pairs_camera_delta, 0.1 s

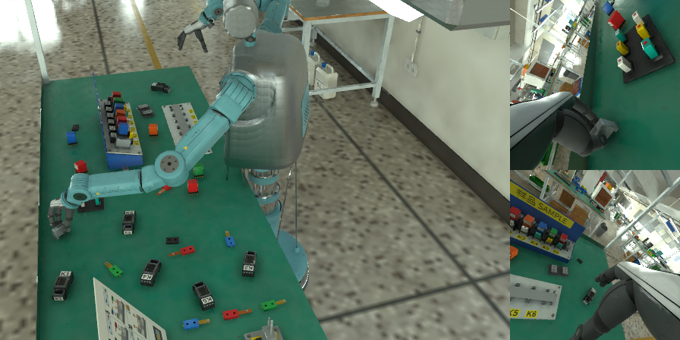R -274 -536 2272, -3 81 59, -98 -15 15, 96, tips 15 -12 123, 21 106 124, 4 106 125. L -638 188 1696, -18 90 39, 81 36 -46, 11, tips 15 -34 124, 20 -60 125, 4 -60 125. Base. Camera 1993, 3 -81 -59

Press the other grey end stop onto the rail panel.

R: thumb thumb_x=+0 thumb_y=+0 thumb_z=+0 index index_x=+0 index_y=+0 index_z=+0 | L: position x=+0 y=+0 z=+0 grip=-11 thumb thumb_x=+2 thumb_y=-16 thumb_z=-6 index index_x=+0 index_y=+11 index_z=-4 middle middle_x=+0 middle_y=+4 middle_z=-2 | base forward=+0 left=+0 turn_left=+0.0
